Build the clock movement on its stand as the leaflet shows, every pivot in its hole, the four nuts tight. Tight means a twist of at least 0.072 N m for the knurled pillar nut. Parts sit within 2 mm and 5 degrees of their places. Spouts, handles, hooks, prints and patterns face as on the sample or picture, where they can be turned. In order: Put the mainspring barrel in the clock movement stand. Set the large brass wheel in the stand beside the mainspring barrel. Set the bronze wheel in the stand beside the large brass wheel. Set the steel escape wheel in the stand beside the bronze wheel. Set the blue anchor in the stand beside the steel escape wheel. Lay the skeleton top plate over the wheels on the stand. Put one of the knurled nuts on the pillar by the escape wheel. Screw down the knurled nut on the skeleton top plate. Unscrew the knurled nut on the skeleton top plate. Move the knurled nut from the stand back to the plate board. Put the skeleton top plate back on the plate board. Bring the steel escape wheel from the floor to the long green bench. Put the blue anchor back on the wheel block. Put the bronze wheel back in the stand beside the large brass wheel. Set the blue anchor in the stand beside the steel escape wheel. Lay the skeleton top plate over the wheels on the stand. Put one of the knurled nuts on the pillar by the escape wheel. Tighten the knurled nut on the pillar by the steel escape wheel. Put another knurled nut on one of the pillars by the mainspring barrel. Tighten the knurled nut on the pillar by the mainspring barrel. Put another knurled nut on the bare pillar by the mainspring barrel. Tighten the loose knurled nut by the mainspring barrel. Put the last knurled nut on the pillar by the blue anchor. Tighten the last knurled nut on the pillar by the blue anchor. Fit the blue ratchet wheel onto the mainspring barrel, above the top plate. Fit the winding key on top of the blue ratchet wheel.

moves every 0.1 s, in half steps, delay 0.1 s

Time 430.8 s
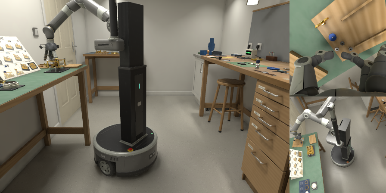C517 R290550686498600502429497571019t500478658i530625657m500520660r470625657e369421688

R500522500
R499510501
hold
hold
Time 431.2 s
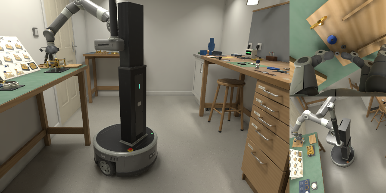C517 R290554686498600502429497571019t500478658i530625657m500520660r470625657e368422688

hold
Rt500505500m500495500
hold
Rt500505500m500495500
Rt500504500m500495500
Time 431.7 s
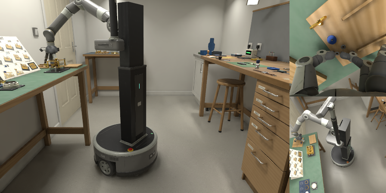C517 R290554686498600502429497571010t500482658i530625657m500515660r470625657e368422688

Rt500503500m500495500
Rt500499500m500499500
Rt500500499i500498501m500497498r500498502
Rt500502498i500494505m500496497r500493506
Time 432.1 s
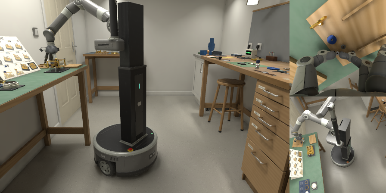C517 R290554686498600502429497571007t500482658i530624658m500513660r470624657e368422688

R500492500i500493506r500493506
R501478499t500504498i500492506m500495498r500492506
R503456497i500492506r500492506
R503432494i500492506r500492506
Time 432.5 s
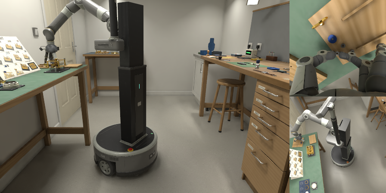C517 R290549686497600502429496571007t500482658i530614665m500513660r470615665e370419688

R506420483500490500500i500492505r500492505
R510416470500474500500i500492505r500493504e535454494
R513422462501454499500r500495503
R518434455501434499500i500494503r500494503
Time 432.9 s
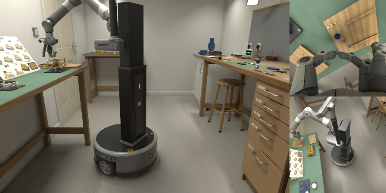C517 R292531680496600502417496555007t500482658i530606671m500513660r470606671e378409686

R519446448499424499500
R521454441499422499500t500503498i500496502r500495502
R522462437501422499500
R524470430501422499500
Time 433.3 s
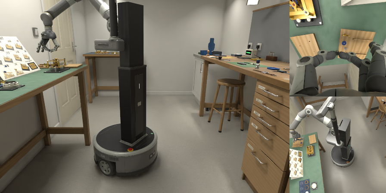C517 R297520668496600501400496499007t500482658i530601673m500513660r470600673e384402685

R527478424499422499500e513490502
R527484424499424499500e508496503
R527490424499424499500e503498497
R527494418500422500500e497500494
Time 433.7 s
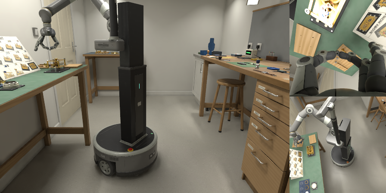C517 R303517651497600498418496443007t500482658i530600674m500513660r470600674e386400684

R528500420500422500500
R527504424500422500500
R525508425500422500500
R525512428499424499500
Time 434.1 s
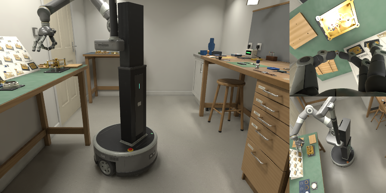C517 R308517633498600497466496406007t500482658i530600674m500513660r470600674e384401682

R524514432499424499500
R521516438500424500500
R519516445500424500500e473524495
R518518452500424500500e472526497
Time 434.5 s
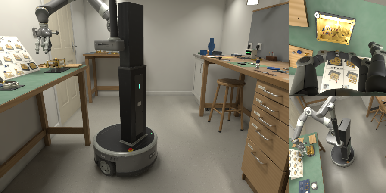C517 R314521619501600496524496403007t500482658i530600674m500513660r470600674e378406680

R513520459500430500500e473524495
R512522466500444500500
R509522478500464500500
R504522490500484500500
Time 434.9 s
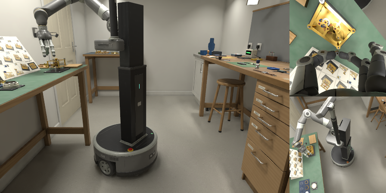C517 R316526612503600497563496422007t500482658i530600674m500513660r470600674e373410679

R501518499
R500508500
hold
hold
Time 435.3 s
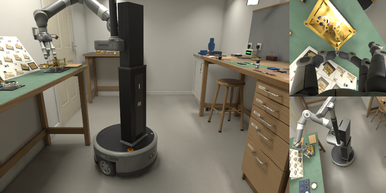C517 R316528611503600497564496423007t500482658i530600674m500513660r470600674e372412679

R499512499499500501500
R497526497
R500528497
R500522500
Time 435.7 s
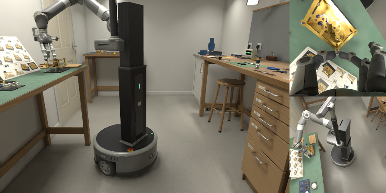C517 R316532611502600497564496423007t500482658i530600674m500513660r470600674e370414678

R500510500
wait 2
Rt500502499m500498499
Rt500500501m500499500
Rt500498500m500502500
Rt500497500m500503500
Rt500495500m500505500
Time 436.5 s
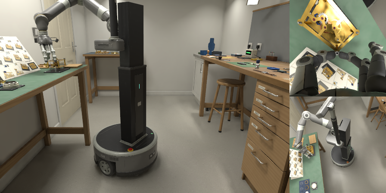C517 R316534611502600497564496423010t500481658i530600674m500514660r470600674e370414678

Ri500504498m500506500r500505498
Rt500499500i500514492m500504500r500513493
Ri500516490r500516490
R496502496501500501500i500515489r500516489
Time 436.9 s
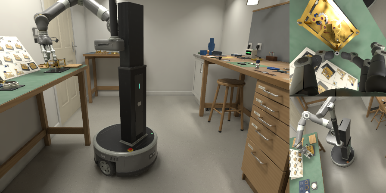C517 R316534611502600497564496423017t500478658i530612667m500519660r470611668e370414678

R485506487504500504500i500511491r500512491
R485508481506500503500i500508494r500508493
R496504484i500505496
R520500500r500503498
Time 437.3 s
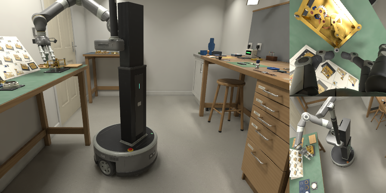C517 R314535608501600500564499423017t500478658i530624658m500519660r470623658e367415674

R549498522
R543498530
R509502527e510500524
R463502514t500502499
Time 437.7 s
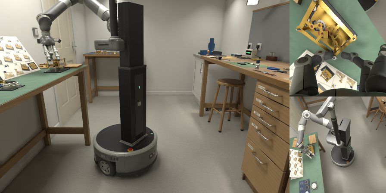C517 R320534613500600499564500423018t500478658i530624657m500519660r470625657e371412678

R437502489500500500500
R457500472
R499500470
R538500485
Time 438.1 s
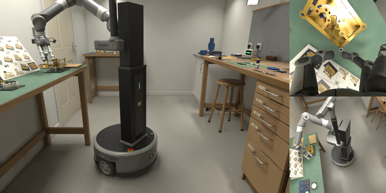C517 R312535609500600500564499423018t500478658i530624657m500520660r470625657e367416674

R562496512
R545498529
R509502530
R463502514
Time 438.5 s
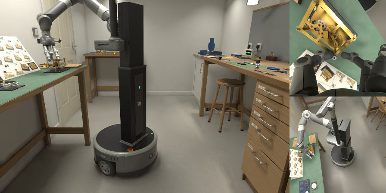C517 R319535613499600499564500423019t500477658i530624657m500520660r470625657e372412678

R437502489e469534488
R457500472
R499500470
R540500484
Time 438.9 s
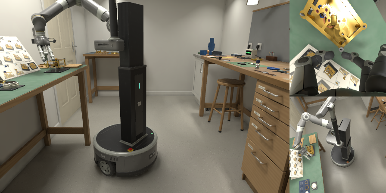C517 R312535609500600499564499423018t500478658i530624657m500520660r470625657e367416675

R562498512
R543498530
R509502530
R464502512
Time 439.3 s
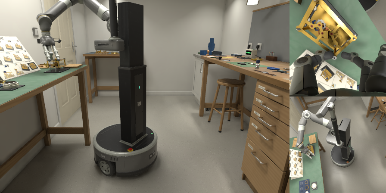C517 R319535613499600499564500423019t500477658i530624657m500520660r470625657e372412678

R438502488
R457500472
R498498472
R540500487e507490502
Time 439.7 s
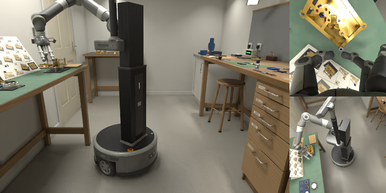C517 R312535609500600499564499423018t500478658i530624657m500520660r470625657e367415674

R562498512
R543498530
R509502530
R464502512
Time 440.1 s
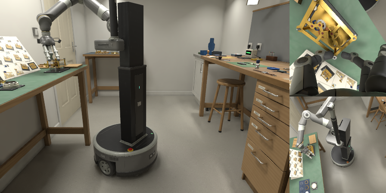C517 R319535613499600499564500423019t500477658i530624657m500520660r470625657e371412678

R438502488
R457500472
R498500472
R538500485
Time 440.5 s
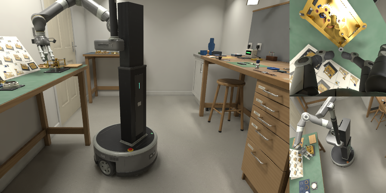C517 R312535609500600499564499423018t500478658i530624657m500520660r470625657e367416674

R562498512
R545498529e525480529
R509500530
R463502514
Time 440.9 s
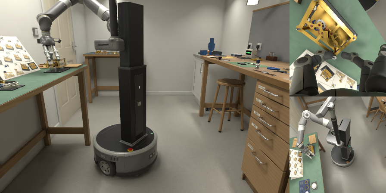C517 R319534613499600499564500423019t500477658i530624657m500520660r470625657e371412678

R438502488
R457500472
R498500472
R538500485
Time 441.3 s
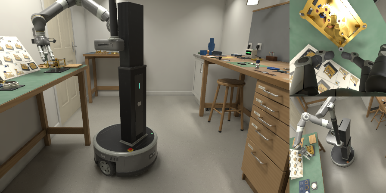C517 R312535609500600499564499423018t500478658i530624657m500520660r470625657e367416674

R562498512
R545498529
R509500530
R464500512e489520508
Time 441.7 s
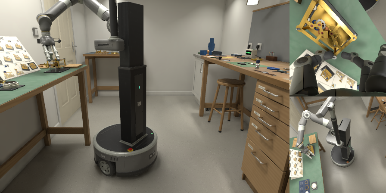C517 R319534613499600499564500423019t500477658i530624657m500520660r470625657e372412678

R438502488
R455502474
R498500472
R541498485
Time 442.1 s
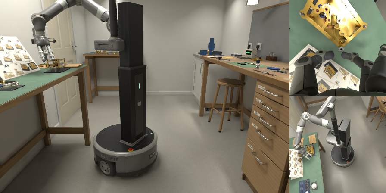C517 R312535609500600499564499423018t500478658i530624657m500520660r470625657e367416675

R563498511
R545500529
R509502530
R463502514
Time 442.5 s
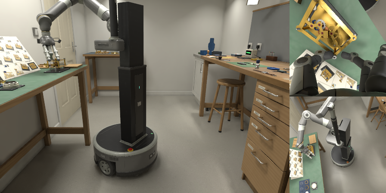C517 R319535613499600499564500423019t500477658i530624657m500520660r470625657e372412678

R437502489
R447502479
R472500488
hold
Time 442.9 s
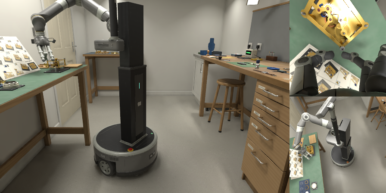C517 R309535610500600499564499423018t500478658i530624657m500520660r470625657e367417675

hold
hold
R517500489
R537500481e506490497
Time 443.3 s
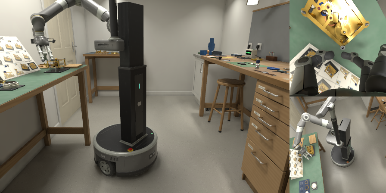C517 R311535610500600499564500423018t500478658i530624657m500520660r470625657e367416674

R557500498501500501500e518482510
R559500524
R531502532
R485502522t500504499
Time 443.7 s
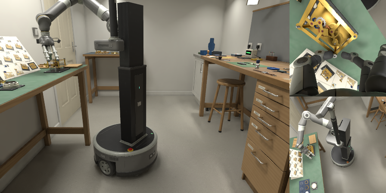C517 R320535613499600500564501423019t500477658i530624657m500520660r470625657e372412678

R445502501
R440502478t500501500
R476500470
R523500475
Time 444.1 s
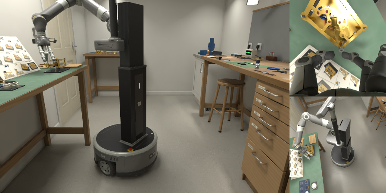C517 R311535609500600500564500423018t500479658i530624657m500520660r470625657e367416674

R554498498
R559498524
R532502533
R487502524e495512518
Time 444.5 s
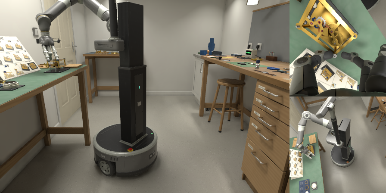C517 R320535613499600500564501423019t500477659i530624657m500520660r470625657e372411677

R445502501
R440502478
R476500470
R523500475
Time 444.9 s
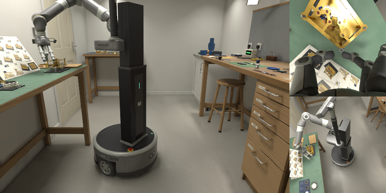C517 R311535609500600500564500423018t500478658i530624657m500520660r470625657e367416675

R555498499
R559498524
R529502530
R485502522
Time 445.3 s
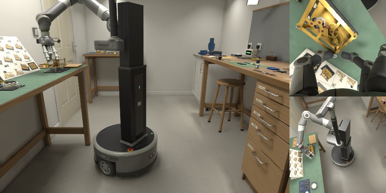C517 R320535612499600500564501423019t500477659i530624657m500520660r470625657e371411677

R446500502
R441502479
R476500470
R520502475e497500491
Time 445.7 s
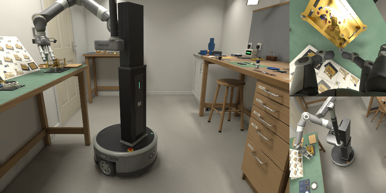C517 R311535609500600500564500423018t500478658i530624657m500520660r470625657e367416674

R554498498
R559498524
R531500532
R488502522
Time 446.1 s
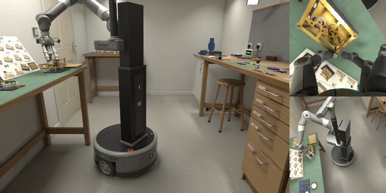C517 R320535612499600500564501423019t500477659i530624657m500520660r470625657e371412677

R448502501
R441502479
R475500471
R520500475
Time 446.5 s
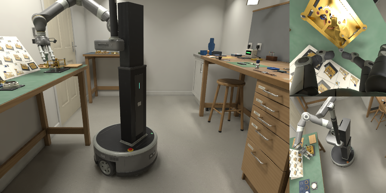C517 R311535609500600500564500423018t500478658i530624657m500520660r470625657e367416674

R554498498
R560498522e528476526
R532502533500500497500
R488504525
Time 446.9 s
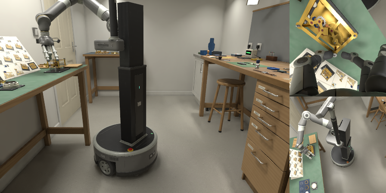C517 R320535612499600500564501424019t500477659i530624657m500520660r470625657e371412678

R448502501
R441502479
R475500471
R522500473
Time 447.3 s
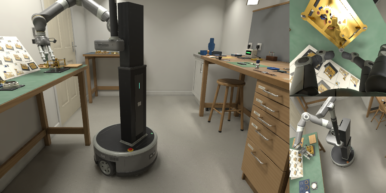C517 R311535609500600500564500424018t500478658i530624657m500520660r470625657e367416674

R555498497
R559498524
R533502534
R490502524
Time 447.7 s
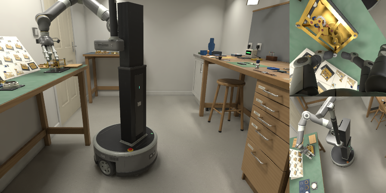C517 R320535612499600500564501424019t500477659i530624657m500520660r470625657e371412677

R448502501e479526498
R438502479e468534484
R475500471
R523500475
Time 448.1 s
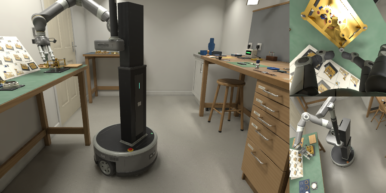C517 R311535609500600500564500424018t500478658i530624657m500520660r470625657e367417675

R555498497
R559498524
R533502534t500502498
R490502524t500504499
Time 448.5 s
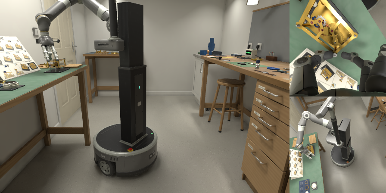C517 R320535612499600500564501424019t500477658i530624657m500520660r470625657e371412677

R448502501t500502499
R438502479t500501500
R471500473
R510502479
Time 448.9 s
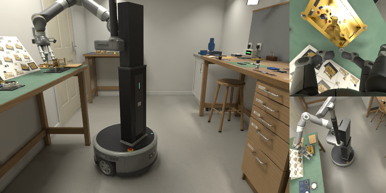C517 R310535609500600500564500424018t500478658i530624657m500520660r470625657e367416674

R530500499
R528500515e512490519
R517502514
hold
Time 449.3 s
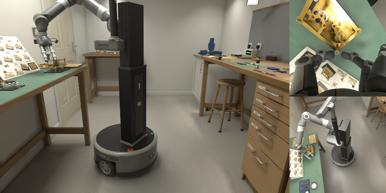C517 R316535611499600500564500423018t500478658i530624657m500520660r470625657e369414676

hold
hold
Rt500504500m500496500
Rt500505500m500495500
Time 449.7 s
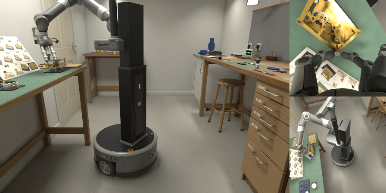C517 R316535611500600500564500423016t500479658i530624657m500519660r470625657e369414676

Rt500501500m500495500
R501500499t500499500m500495500
Rm500495500
Rt500503498m500496498
